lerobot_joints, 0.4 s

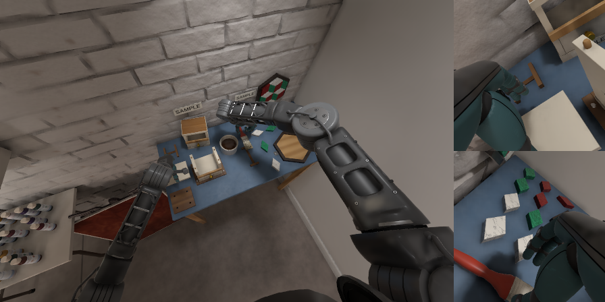R joints 86 18 -122 52 80 -87 131, 639 -297 70, -5 0 -100, -5 -100 0, 48, tips 15 15 124, 24 78 125, 6 78 125, -10 40 66. L joints 26 22 -42 101 9 -78 44, 559 105 68, -1 0 -100, -100 0 1, 96, tips 15 12 123, 21 -106 124, 4 -107 125, -13 -107 121. Torso joints 442. Camera 220 -25 738, 44 -18 -88, -38 -93 0
{"right_j1.pos": 85.7, "right_j2.pos": 18.3, "right_j3.pos": -122.2, "right_j4.pos": 52.4, "right_j5.pos": 79.7, "right_j6.pos": -86.5, "right_j7.pos": 131.1, "right_grip.pos": 50, "right_thumb_x.pos": 15.0, "right_thumb_y.pos": 15.4, "right_thumb_z.pos": 124.2, "right_index_x.pos": 23.6, "right_index_y.pos": 77.8, "right_index_z.pos": 125.2, "right_middle_x.pos": 5.9, "right_middle_y.pos": 78.1, "right_middle_z.pos": 125.0, "right_ring_x.pos": -10.0, "right_ring_y.pos": 40.2, "right_ring_z.pos": 65.9, "left_j1.pos": 26.4, "left_j2.pos": 22.1, "left_j3.pos": -42.1, "left_j4.pos": 100.6, "left_j5.pos": 9.2, "left_j6.pos": -78.1, "left_j7.pos": 44.1, "left_grip.pos": 100, "left_thumb_x.pos": 15.1, "left_thumb_y.pos": 12.3, "left_thumb_z.pos": 123.0, "left_index_x.pos": 20.7, "left_index_y.pos": -105.6, "left_index_z.pos": 124.2, "left_middle_x.pos": 4.2, "left_middle_y.pos": -106.5, "left_middle_z.pos": 125.5, "left_ring_x.pos": -12.9, "left_ring_y.pos": -106.9, "left_ring_z.pos": 121.2, "t1.pos": 441.7}

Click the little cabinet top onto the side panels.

{"right_j1.pos": 85.7, "right_j2.pos": 18.3, "right_j3.pos": -122.2, "right_j4.pos": 52.4, "right_j5.pos": 79.7, "right_j6.pos": -86.5, "right_j7.pos": 131.0, "right_grip.pos": 50, "right_thumb_x.pos": 14.9, "right_thumb_y.pos": 14.7, "right_thumb_z.pos": 124.0, "right_index_x.pos": 23.9, "right_index_y.pos": 78.3, "right_index_z.pos": 125.1, "right_middle_x.pos": 6.1, "right_middle_y.pos": 78.7, "right_middle_z.pos": 125.1, "right_ring_x.pos": -10.1, "right_ring_y.pos": 39.8, "right_ring_z.pos": 66.2, "left_j1.pos": 26.7, "left_j2.pos": 21.9, "left_j3.pos": -42.0, "left_j4.pos": 99.2, "left_j5.pos": 9.9, "left_j6.pos": -77.5, "left_j7.pos": 43.5, "left_grip.pos": 100, "left_thumb_x.pos": 15.2, "left_thumb_y.pos": 12.3, "left_thumb_z.pos": 122.9, "left_index_x.pos": 20.6, "left_index_y.pos": -105.6, "left_index_z.pos": 124.4, "left_middle_x.pos": 4.3, "left_middle_y.pos": -106.7, "left_middle_z.pos": 125.5, "left_ring_x.pos": -12.9, "left_ring_y.pos": -107.1, "left_ring_z.pos": 121.1, "t1.pos": 441.7}
